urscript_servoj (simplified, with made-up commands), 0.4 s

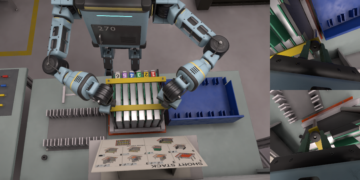R joints 82 10 -69 79 70 -104 160, 489 -27 1028, 0 0 -100, -99 11 0, 31. L joints 93 51 -86 100 87 -90 -162, 465 276 1029, 0 0 -100, 52 85 0, 29. Torso joints 514. Base. Camera 816 112 2119, -37 0 -93, -3 100 1
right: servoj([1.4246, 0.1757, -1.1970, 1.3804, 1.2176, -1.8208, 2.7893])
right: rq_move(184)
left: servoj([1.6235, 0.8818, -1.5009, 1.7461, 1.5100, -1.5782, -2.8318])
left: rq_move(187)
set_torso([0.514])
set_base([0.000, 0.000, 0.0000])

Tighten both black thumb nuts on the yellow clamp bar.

right: servoj([1.4216, 0.1766, -1.1926, 1.3870, 1.2119, -1.8216, 2.8285])
right: rq_move(207)
left: servoj([1.6235, 0.8807, -1.4994, 1.7495, 1.5098, -1.5786, -2.8723])
left: rq_move(201)
